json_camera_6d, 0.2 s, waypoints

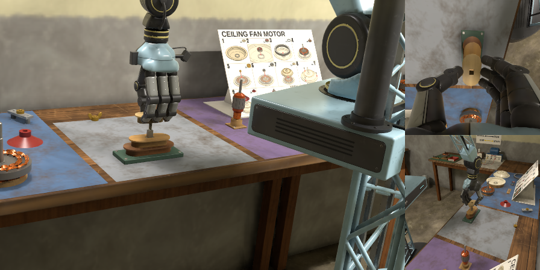R -128 -61 1442, -9 95 31, 53 31 -79, 37, tips 0 -33 176, 30 26 178, 0 27 178, -30 26 178. Camera 540, 10 -94 -32
{"arm": {"position": [-0.128, -0.061, 1.442], "rotation": [0.842, -0.094, 0.531, 0.532, 0.309, -0.789], "gripper": 0.037, "thumb": [0.000, -0.033, 0.176], "index": [0.030, 0.026, 0.178], "middle": [0.000, 0.027, 0.178], "ring": [-0.030, 0.026, 0.178]}}

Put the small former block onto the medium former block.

{"arm": {"position": [-0.128, -0.056, 1.444], "rotation": [0.843, -0.094, 0.530, 0.531, 0.309, -0.789], "gripper": 0.023, "thumb": [0.000, -0.022, 0.173], "index": [0.030, 0.021, 0.176], "middle": [0.000, 0.021, 0.176], "ring": [-0.030, 0.021, 0.176]}}
